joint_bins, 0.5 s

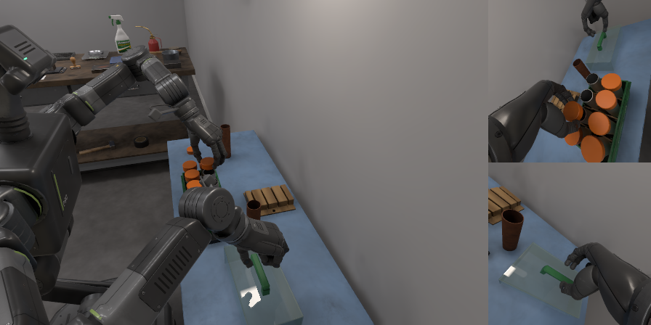R joints 102 67 -81 111 -110 74 -136, 530 -306 137, 0 0 -100, 100 3 0, 34, tips 15 22 124, 24 71 125, 6 71 125, -10 40 66, -21 39 60. L joints 123 36 -98 113 86 -59 42, 472 26 182, 1 -1 -100, -76 65 -2, 38, tips 15 -20 124, 24 -73 125, 6 -73 125, -10 -42 56, -22 -42 51. Torso joints 191. Base. Camera 398 -667 659, 21 79 -57, 97 -26 0

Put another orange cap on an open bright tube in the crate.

128 128 128 128 128 128 128 91 128 128 128 128 128 128 128 128 128 128 128 128 128 128 128 117 129 122 133 112 134 137 62 128 128 128 128 128 128 128 128 128 128 128 128 128 128 128 128 128 128 128
